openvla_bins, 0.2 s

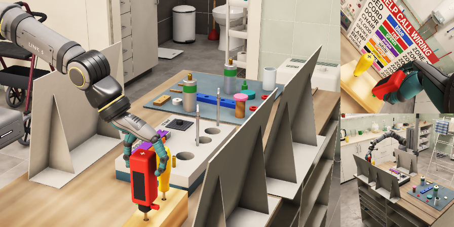R -51 103 1018, 0 92 39, 91 15 -38, 53, tips 13 6 105, 19 72 106, 5 72 106. Base. Camera 689, -1 -92 -39

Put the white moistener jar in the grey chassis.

128 115 122 128 128 128 171 127 127 128 128 129 128 128 130 128 128 128 128
